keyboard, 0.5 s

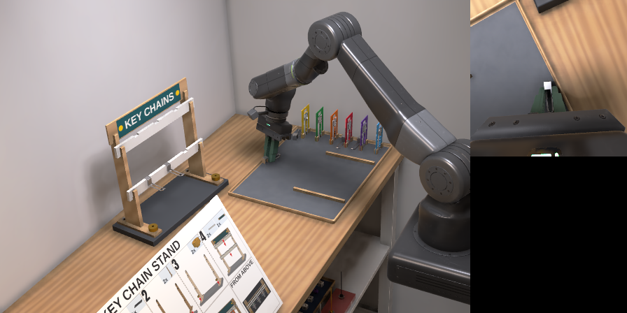R 18 1081 1812, -21 97 -16, -61 0 80, 13. Base. Camera 1107, -4 51 86, 100 8 0

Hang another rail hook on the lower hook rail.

> a57 r56 s44 i1 e20 l1 x13
